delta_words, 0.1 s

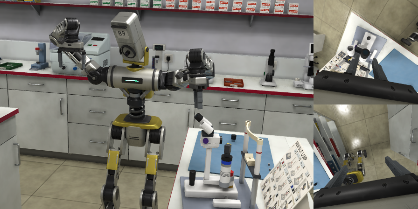R -416 364 1902, 0 100 0, -98 0 18, 110. L 193 443 1531, 9 98 -18, -15 19 97, 39. Base. Camera 846, 1 28 96, 100 -4 0

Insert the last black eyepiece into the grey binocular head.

R away 1 tipaway 0 L up 1 away 1 tipaway 0 B481500501
